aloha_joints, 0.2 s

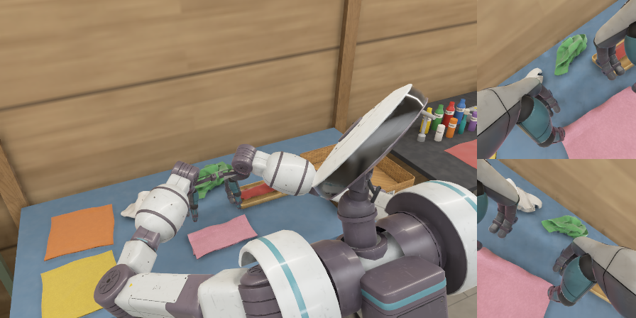R joints 78 19 -57 88 36 -91 51, 796 8 905, -21 0 -98, 98 0 -21, 36, tips 21 30 153, 30 86 155, 6 86 155. L joints 76 38 -53 94 45 -83 42, 797 190 906, -20 0 -98, -98 0 20, 35, tips 21 -30 153, 30 -86 154, 6 -86 155. Torso joints 482. Base. Camera -342 420 1898, 78 -30 -55, -38 -92 -4
[1.325, 0.666, -0.928, 1.632, 0.784, -1.454, 0.738, 0.30, 0.021, -0.030, 0.153, 0.030, -0.086, 0.154, 0.006, -0.086, 0.155, 1.369, 0.339, -0.989, 1.533, 0.628, -1.586, 0.891, 0.30, 0.021, 0.030, 0.153, 0.030, 0.086, 0.155, 0.006, 0.086, 0.155, 0.482, 0.000, 0.000, 0.000]

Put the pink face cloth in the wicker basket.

[1.323, 0.674, -0.926, 1.638, 0.783, -1.454, 0.736, 0.34, 0.021, -0.026, 0.153, 0.030, -0.090, 0.154, 0.006, -0.090, 0.155, 1.368, 0.343, -0.989, 1.536, 0.635, -1.575, 0.872, 0.33, 0.021, 0.027, 0.153, 0.030, 0.089, 0.155, 0.006, 0.089, 0.155, 0.482, 0.000, 0.000, 0.000]
